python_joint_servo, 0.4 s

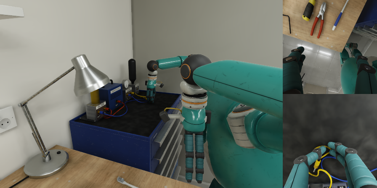R joints 67 107 -43 118 104 -86 -36, 394 -405 20, 4 -2 -100, 33 94 -1, 6, tips 0 -19 146, 12 3 147, -12 6 148. L joints 87 120 -32 144 -47 93 -35, 236 301 113, 0 0 -100, 0 -100 0, 126, tips 0 75 145, 12 -74 147, -12 -74 147. Torso joints 435. Base. Camera 309 719 418, 13 -95 -30, -99 -13 -2
right.servo_j([1.174, 1.862, -0.743, 2.057, 1.813, -1.492, -0.633])
right.gripper.move(0.006)
right.move_thumb(0.000, -0.019, 0.146)
right.move_index(0.012, 0.003, 0.147)
right.move_middle(-0.012, 0.006, 0.148)
left.servo_j([1.518, 2.100, -0.564, 2.512, -0.816, 1.627, -0.604])
left.gripper.move(0.126)
left.move_thumb(0.000, 0.075, 0.145)
left.move_index(0.012, -0.074, 0.147)
left.move_middle(-0.012, -0.074, 0.147)
torso.move(0.435)
base.move(0.000, 0.000, 0.000)

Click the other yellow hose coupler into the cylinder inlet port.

right.servo_j([1.169, 1.864, -0.747, 2.059, 1.815, -1.481, -0.635])
right.gripper.move(0.000)
right.move_thumb(0.000, 0.010, 0.132)
right.move_index(0.012, -0.016, 0.135)
right.move_middle(-0.012, -0.017, 0.135)
left.servo_j([1.519, 2.103, -0.564, 2.512, -0.815, 1.627, -0.606])
